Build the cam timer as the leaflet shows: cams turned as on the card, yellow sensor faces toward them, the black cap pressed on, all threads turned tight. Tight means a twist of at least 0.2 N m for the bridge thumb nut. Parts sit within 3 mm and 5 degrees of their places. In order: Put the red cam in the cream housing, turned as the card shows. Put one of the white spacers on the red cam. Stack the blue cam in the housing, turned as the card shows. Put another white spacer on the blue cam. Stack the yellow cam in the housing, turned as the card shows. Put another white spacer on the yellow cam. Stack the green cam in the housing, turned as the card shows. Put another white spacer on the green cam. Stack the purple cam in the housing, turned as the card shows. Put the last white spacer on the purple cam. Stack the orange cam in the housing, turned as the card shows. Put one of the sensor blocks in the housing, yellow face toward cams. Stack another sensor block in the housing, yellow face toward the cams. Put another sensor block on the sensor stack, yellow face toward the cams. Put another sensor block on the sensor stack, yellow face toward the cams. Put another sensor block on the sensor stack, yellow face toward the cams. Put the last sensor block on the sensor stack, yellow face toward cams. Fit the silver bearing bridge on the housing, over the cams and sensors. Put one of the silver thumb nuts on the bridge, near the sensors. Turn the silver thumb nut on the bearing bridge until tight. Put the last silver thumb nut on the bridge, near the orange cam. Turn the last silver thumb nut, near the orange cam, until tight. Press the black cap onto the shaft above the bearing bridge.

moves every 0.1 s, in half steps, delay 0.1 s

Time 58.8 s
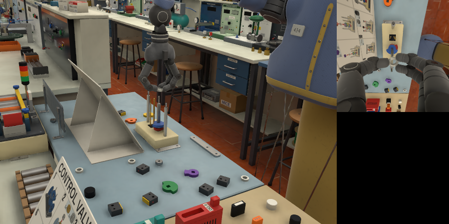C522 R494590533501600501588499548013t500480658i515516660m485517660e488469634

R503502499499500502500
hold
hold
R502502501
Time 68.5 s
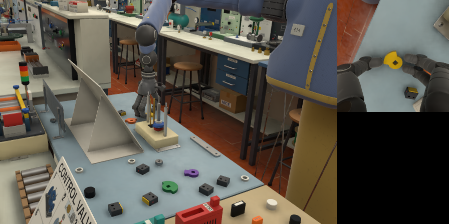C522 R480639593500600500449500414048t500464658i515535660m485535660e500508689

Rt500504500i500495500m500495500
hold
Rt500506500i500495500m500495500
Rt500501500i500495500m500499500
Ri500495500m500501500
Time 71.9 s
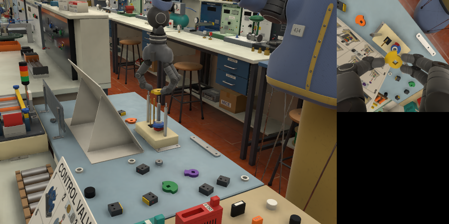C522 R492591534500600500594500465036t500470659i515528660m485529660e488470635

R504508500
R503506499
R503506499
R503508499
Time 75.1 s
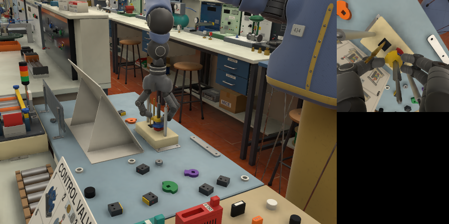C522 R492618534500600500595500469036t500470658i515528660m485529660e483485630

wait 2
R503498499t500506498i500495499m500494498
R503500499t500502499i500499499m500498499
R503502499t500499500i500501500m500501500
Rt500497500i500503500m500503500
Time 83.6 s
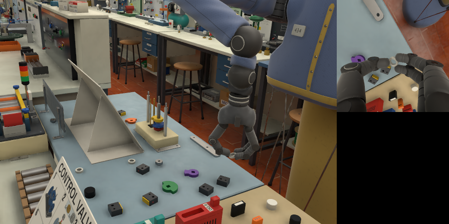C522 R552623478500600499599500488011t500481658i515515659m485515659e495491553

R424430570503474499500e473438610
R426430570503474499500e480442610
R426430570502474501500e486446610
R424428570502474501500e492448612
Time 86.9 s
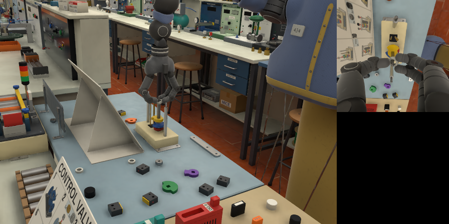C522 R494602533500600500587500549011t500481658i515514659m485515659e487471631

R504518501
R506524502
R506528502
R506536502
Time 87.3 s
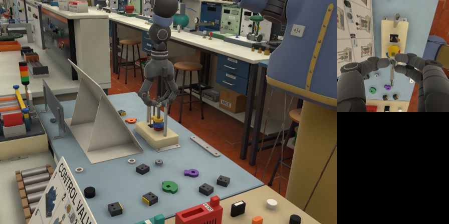C522 R493604533500600500587500550010t500481657i515514659m485514659e487472630

R507548503t500504500i500497500m500497499
R507558503
R507562505e487536489
R504532501t500504500m500498500e493518495
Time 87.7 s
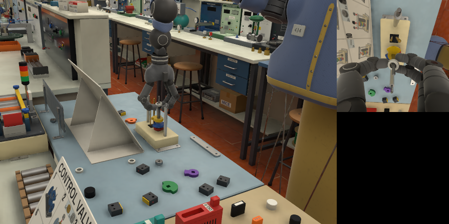C522 R494611533500600500587500550008t500482656i515513659m485513658e485477628

R506510500t500503500i500498500m500498500
R506504500m500498500
Ri500498500m500498500
Rt500503499i500498499m500498500
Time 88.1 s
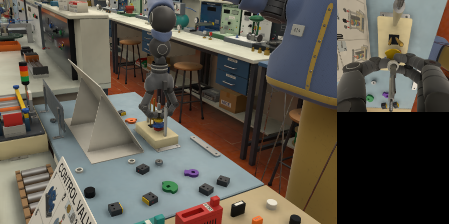C522 R494616533500600500587500549003t500485657i515510659m485511658e484479627

R503498499t500504499m500498500
Ri500498500
Ri500498500
Rt500503499m500499500
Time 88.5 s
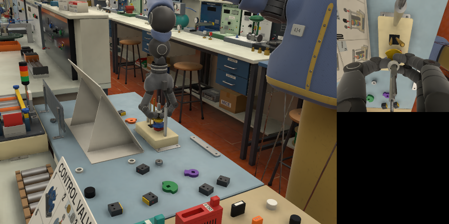C522 R493617533500600500587500549000t500487657i515509658m485509658e484479627

Ri500498500m500498500
R503498499t500504499
hold
Rt500504499i500499500m500499500
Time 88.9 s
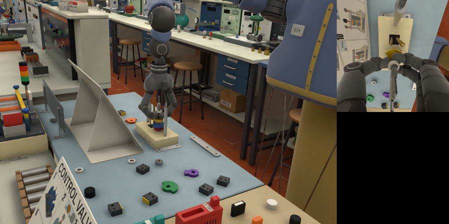C522 R493617533500600500587500549000t500487657i515507659m485507658e484479627

Ri500498500m500499500
Ri500499500
R506496502t500499500i500504500m500504501
Rt500491502i500513501m500512502
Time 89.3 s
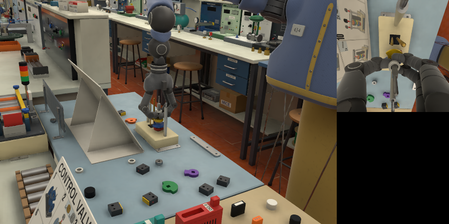C522 R493617532500600500587500549000t500488657i515506659m485506658e484479627

Rt500486502i500515501m500518502
R504498500t500487501i500515501m500515501
hold
Rt500497500
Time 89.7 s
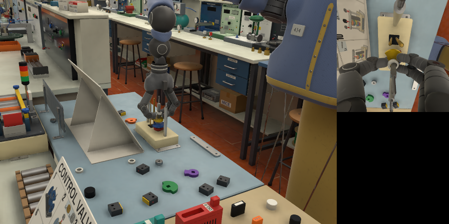C522 R493616533500600500587500549021t500476659i515519660m485521660e484479627

hold
hold
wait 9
Rt500493500i500508500m500508500
Rt500490501i500510500m500510500
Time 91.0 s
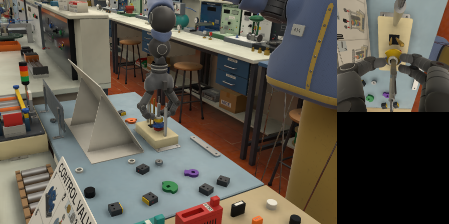C522 R493616533500600500587500549029t500473659i515525660m485525660e484479627

hold
Rt500496500
Rt500499499
hold
R503488499
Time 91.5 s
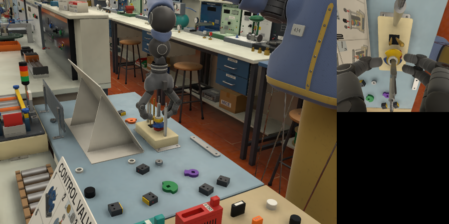C522 R493616533500600500587500549048t500464659i515534660m485534660e484479627

R503472499
R504452500
R504430501
R503412499e518454515
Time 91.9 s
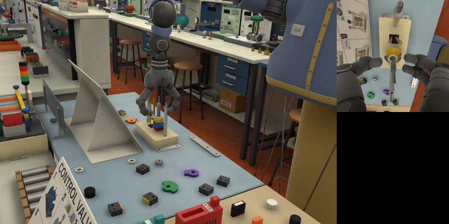C522 R494611533500600500587500549048t500464659i515534660m485534660e485477629

R504402495500504500500e522444515
R510412485502514501500
R519436473503526499500
R526466461503542499500
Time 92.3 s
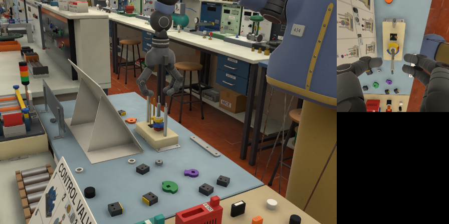C522 R494592532499600500589501545048t500464659i515534660m485534660e489465632

R530488449500554500500
R529504440500562500500e490512443
R525510435500568500500e491516434
R521516433500570500500e489526434
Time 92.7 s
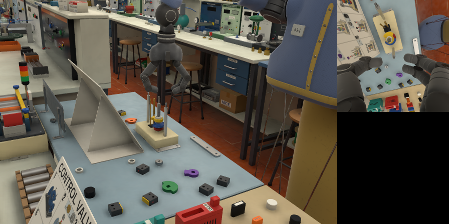C522 R500589521500600500600500509048t500464659i515534660m485534660e489465622

R517522434500570500500e488532436
R510524433499570502500e490534436
R509530431499568502500e490538436
R508534433499568502500e490546436
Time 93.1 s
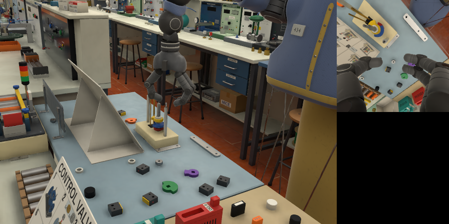C522 R503593507500600501590500457048t500464659i515534660m485534660e487470606

R507534432499570502500e492548437
R507538432497570501500e496548438
R505540431497568501500e498548437
R505540431499568502500e500550438
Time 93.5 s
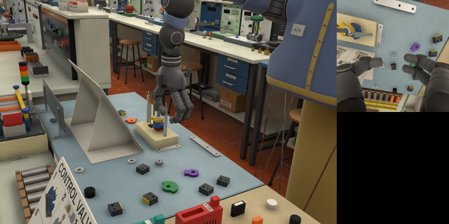C522 R504602492500600501556501417048t500464659i515534660m485534660e486479591

R505540431499570502500e507536432
R507540432499570502500e514520430
R507538430499568502500e512530434
R507540432499568502500e508554439
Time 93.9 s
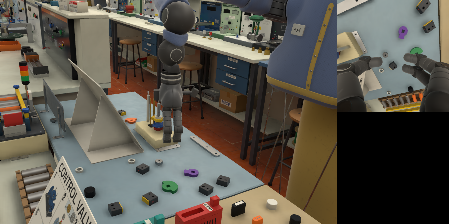C522 R504611477501600501506501400048t500464659i515534660m485534660e488486575

R504540433497570503500e509558443
R505540436497566503500e512554445
R506538440499560502500
R506538451499550502500
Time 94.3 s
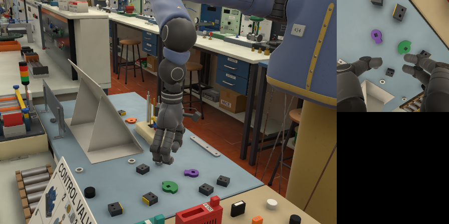C522 R505620462500600501456501410048t500464659i515534660m485534660e490496562

R505542464499538502500
R505540476497524501500
R504532489497510501500
R501520496499504502500
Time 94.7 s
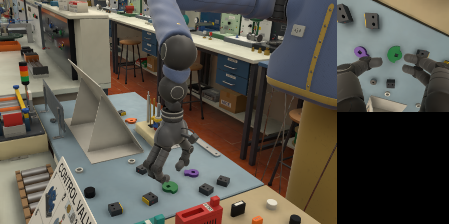C522 R505629453501600501431501427048t500464659i515534660m485534660e493507554

hold
hold
hold
R502504501
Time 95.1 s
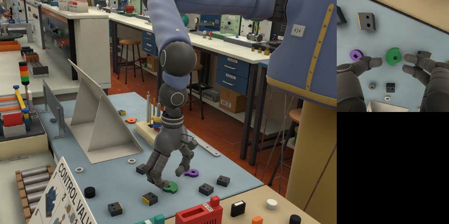C522 R505632453500600501430500429048t500464659i515534660m485534660e493509553

R501510498
R501516498
R503518499e503508493
R503518499e503512493
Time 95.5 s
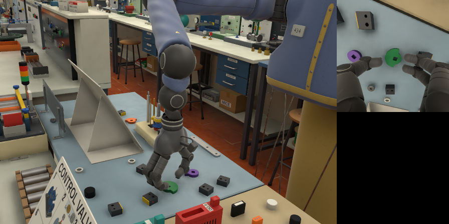C522 R505635453500600501430500428048t500464659i515534660m485534660e493511553

R503516499e502514494
R504514501e501514496
R503506499e498508499
Re498508499
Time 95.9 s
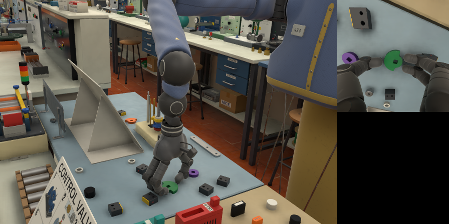C522 R505639453500600501430500428048t500464659i515534660m485534660e493512552

hold
R502498501500498500500
hold
hold
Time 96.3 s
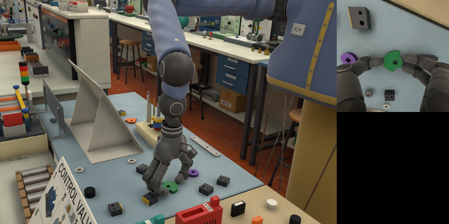C522 R505639453500600500431500428048t500464659i515534660m485534660e493513552

Rt500504500i500496500m500496500
Rt500505500i500495500m500495500
Rt500504500m500495500
Rt500506500i500495500m500495500
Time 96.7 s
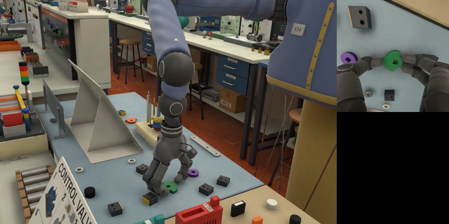C522 R505639453500600500431500428041t500467659i515531660m485531660e493513552

Rt500501500i500495500m500495500
Rt500501499i500499499m500499499
Rt500504498i500498499m500497498
Rt500508497i500496498m500495498
R503496499t500508497i500495498m500494498
R504482501t500508497i500494498m500493498
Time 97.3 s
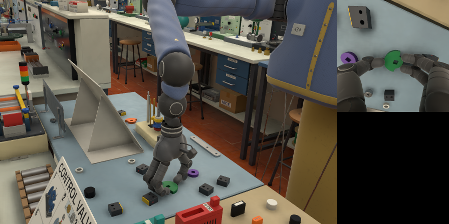C522 R505639453500600500431500428037t500469658i515529660m485529660e493513552

R502468505500494500500i500493498
R499450515500482500500
R498438527500466500500t500508497
R497436542500450500500e490438537
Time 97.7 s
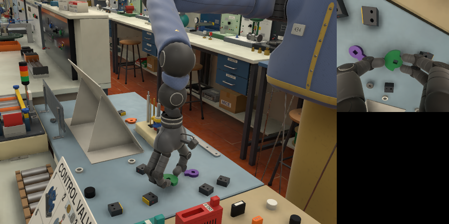C522 R505631455500600500438500421036t500470659i515529660m485528660e492508554

R495442552500440500500
R491448557500436500500
R491448557501434498500
R493450557503432499500e493446547
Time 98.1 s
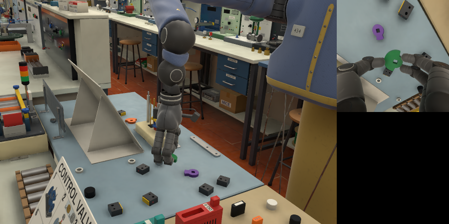C522 R503619467499600499479499402036t500470659i515529660m485528660e489495565

R493450557503432499500e497440546
R496448556503432499500e499444549
R493448557501434498500e499448553
R493448557501434498500e501448554
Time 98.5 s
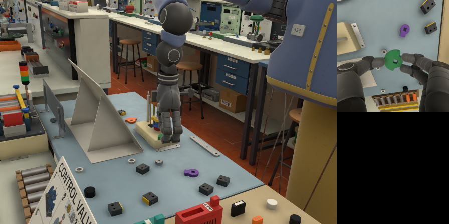C522 R501609479500600500530500405036t500470659i515529660m485528660e488482577

R493448557502432501500e503450555
R493450557502432501500e505452553
R493450557501434498500e507452554
R493454557501434498500e508454557
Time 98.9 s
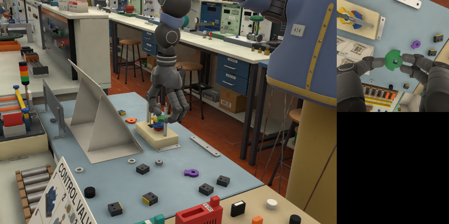C522 R499598492499600500573500432036t500470659i515529660m485528660e489470590

R493456557502434501500
R494460560502432501500
R492464559501432498500
R492470561501434498500e511470556
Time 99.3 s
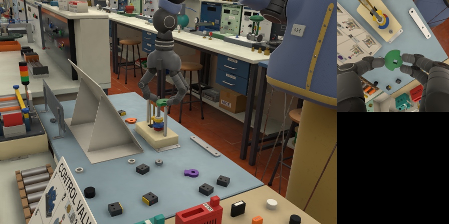C522 R498591504499600500595500470036t500470659i515529660m485528660e491460603

R491478563502434501500e512470554
R492484561502434501500e509478555
R492490561502434501500e500504562
R493496557501440498500e490528565
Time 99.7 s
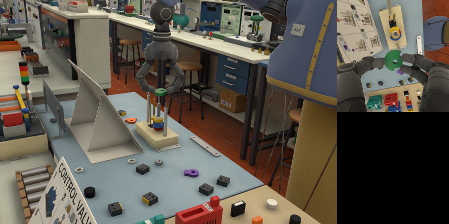C522 R495586519500600500596500526036t500470659i515529660m485528660e494453616

R493504553501446498500e493522557
R492510544502456501500e496514539
R496514533502466501500e492526533
R499516519502478501500e486538527
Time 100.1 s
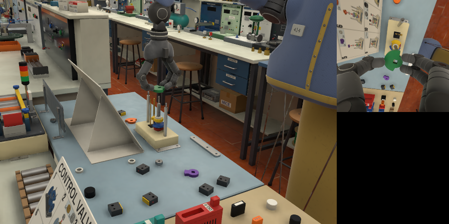C522 R493588530500600500580500560036t500470659i515529660m485528660e493457628

R502516511500488500500e485538516
R500510504e491524507
hold
hold
